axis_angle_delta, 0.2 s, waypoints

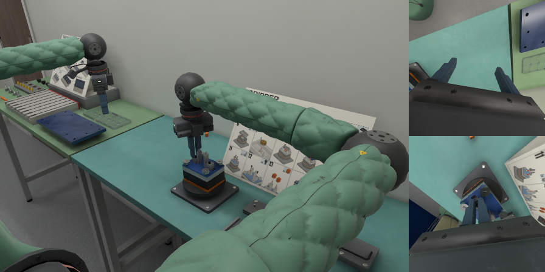R 747 71 980, 0 0 -100, 75 -66 0, 7. L 785 459 1064, 0 0 -100, 71 71 0, 88. Camera 6 -389 1487, 77 44 -46, 47 -88 -5

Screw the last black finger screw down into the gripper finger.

right position: -0.1 0.1 0.0; rotation: 0.00 0.03 -1.00 1.2; gripper: 1.3
left position: 0.0 0.0 0.0
